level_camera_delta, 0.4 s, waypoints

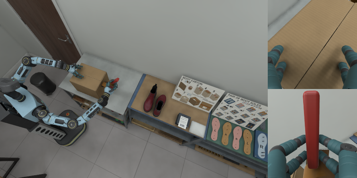R -195 1152 655, 38 1 93, 75 59 -31, 15, tips 18 -15 130, 19 16 130, -19 16 130, -19 -15 130. L -555 1224 813, 63 77 14, 23 0 -97, 110, tips 19 64 131, 19 -63 131, -19 -63 131, -19 63 131. Base. Camera 1482, 0 89 45, 100 0 0

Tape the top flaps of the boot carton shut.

R475478510500500501485t500528486i499457465m499456464r499541469 L501504500500501500501i500500500m500501501r500501500 B500500500
